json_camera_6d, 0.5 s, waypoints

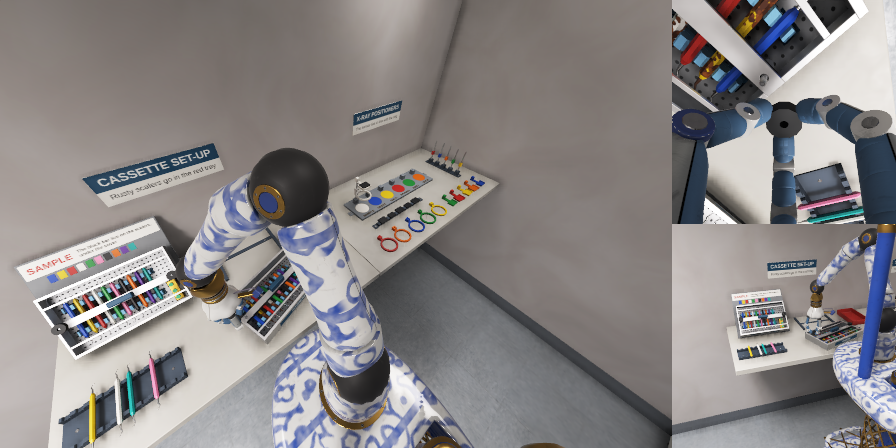R -289 271 642, -1 71 71, -28 68 -68, 21, tips 0 -18 146, 16 9 146, -16 9 146. Base. Camera 733, 0 -71 -71
{"arm": {"position": [-0.289, 0.271, 0.642], "rotation": [0.960, 0.203, -0.191, -0.279, 0.678, -0.680], "gripper": 0.021, "thumb": [0.000, -0.018, 0.146], "index": [0.016, 0.009, 0.146], "middle": [-0.016, 0.009, 0.146]}, "base": [0.000, 0.000, 0.000]}

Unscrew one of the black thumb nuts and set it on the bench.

{"arm": {"position": [-0.309, 0.294, 0.618], "rotation": [0.205, 0.697, -0.688, -0.979, 0.140, -0.150], "gripper": 0.007, "thumb": [0.000, -0.003, 0.139], "index": [-0.002, -0.001, 0.135], "middle": [0.004, -0.004, 0.133]}, "base": [0.000, 0.000, 0.000]}
